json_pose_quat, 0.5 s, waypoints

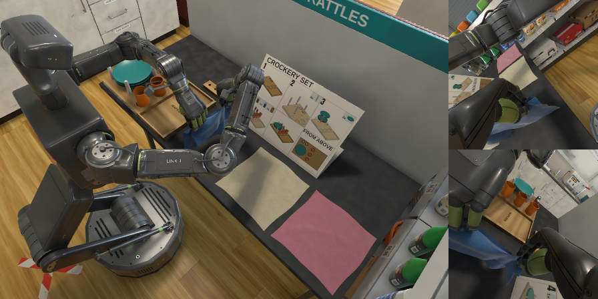R 518 -175 954, -1 0 -100, -5 100 0, 0, tips 15 41 124, 21 54 126, 4 52 124, -13 48 122, -28 49 109. L 356 -180 955, 0 0 -100, -6 100 0, 0, tips 16 -44 124, 21 -63 125, 4 -54 126, -13 -53 122, -28 -55 109. Base. Camera 21 -759 1753, 37 44 -82, 76 -65 0
{"right": {"position": [0.518, -0.175, 0.954], "rotation": [0.006, 0.023, -1.000, -0.001], "gripper": 0.000, "thumb": [0.015, 0.041, 0.124], "index": [0.021, 0.054, 0.126], "middle": [0.004, 0.052, 0.124], "ring": [-0.013, 0.048, 0.122], "little": [-0.028, 0.049, 0.109]}, "left": {"position": [0.356, -0.180, 0.955], "rotation": [0.002, 0.029, -1.000, 0.000], "gripper": 0.000, "thumb": [0.016, -0.044, 0.124], "index": [0.021, -0.063, 0.125], "middle": [0.004, -0.054, 0.126], "ring": [-0.013, -0.053, 0.122], "little": [-0.028, -0.055, 0.109]}, "base": [0.000, 0.000, 0.000]}

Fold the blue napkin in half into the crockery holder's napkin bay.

{"right": {"position": [0.519, -0.173, 0.966], "thumb": [0.016, 0.049, 0.121], "index": [0.021, 0.047, 0.123], "ring": [-0.013, 0.049, 0.122]}, "left": {"position": [0.355, -0.177, 0.967], "rotation": [0.002, 0.028, -1.000, 0.001], "gripper": 0.001, "thumb": [0.016, -0.053, 0.120], "index": [0.021, -0.060, 0.123], "middle": [0.004, -0.049, 0.124]}}
